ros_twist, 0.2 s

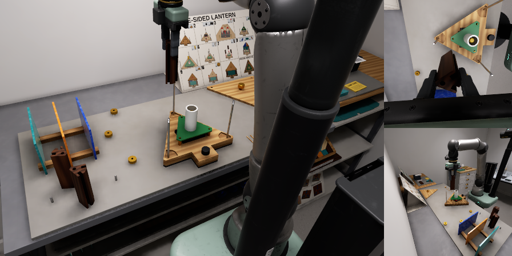R 496 29 312, 0 0 -100, -100 -7 0, 38. Base. Camera -210 366 660, 66 -40 -63, -48 -88 6

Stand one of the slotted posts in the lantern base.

twist: {linear: {x: 0.117, y: -0.136, z: 0.001}, angular: {x: 0.01, y: 0.00, z: -0.23}}
gripper: {position: 0.030}
cmd_vel: {linear: {x: 0.000, y: 0.000}, angular: {z: 0.00}}
